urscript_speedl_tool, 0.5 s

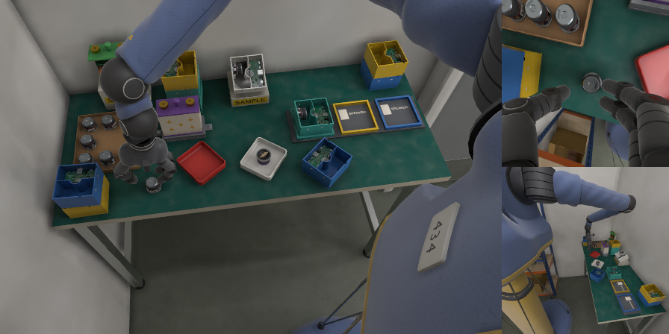R -288 905 529, -18 98 7, 94 15 30, 47, tips 0 -36 177, 15 34 178, -15 34 178. Base. Camera 980, -1 85 52, 100 1 0

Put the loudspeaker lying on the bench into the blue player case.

speedl(in_tool([-0.010, -0.008, -0.019, 0.54, 0.15, 1.45]), a=5)
rq_move(177)
set_thumb([0.000, 0.000, 0.000])
set_index([0.000, 0.000, 0.000])
set_middle([0.000, 0.000, 0.000])
set_base([0.000, 0.000, 0.000])
